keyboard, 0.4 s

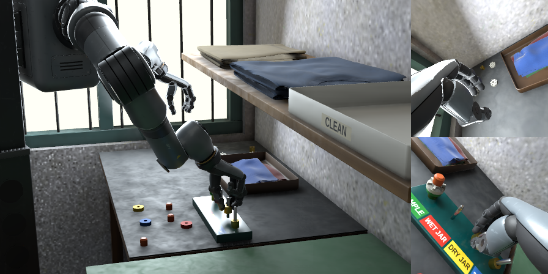R 47 575 1508, 1 100 0, 87 -1 49, 9, tips 17 34 123, 24 57 124, 6 62 125, -14 43 57. L -87 444 2045, 4 100 2, -89 4 -44, 35, tips 17 -21 124, 26 -72 125, 6 -73 124, -15 -73 121. Base. Camera 633, 0 26 97, 100 1 0

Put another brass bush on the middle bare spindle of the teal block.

R> f9 x9 thumb 0 -2 1 L> x1
